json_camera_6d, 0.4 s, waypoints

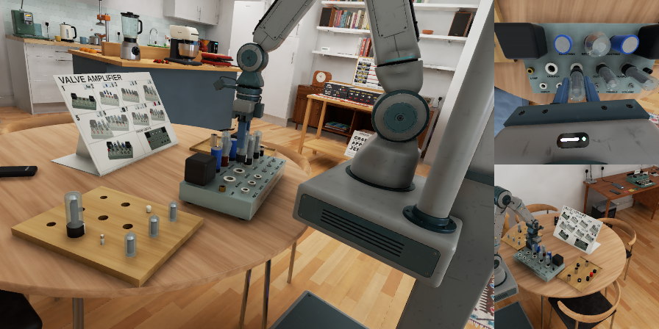R -13 -63 847, -13 93 35, 25 -31 92, 28. Base. Camera 1128, 13 -93 -35
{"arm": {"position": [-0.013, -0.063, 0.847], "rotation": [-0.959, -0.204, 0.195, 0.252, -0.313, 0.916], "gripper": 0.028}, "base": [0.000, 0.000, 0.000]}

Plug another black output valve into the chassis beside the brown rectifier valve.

{"arm": {"position": [-0.014, -0.057, 0.849], "rotation": [-0.959, -0.206, 0.195, 0.254, -0.313, 0.915], "gripper": 0.000}, "base": [0.000, 0.000, 0.000]}
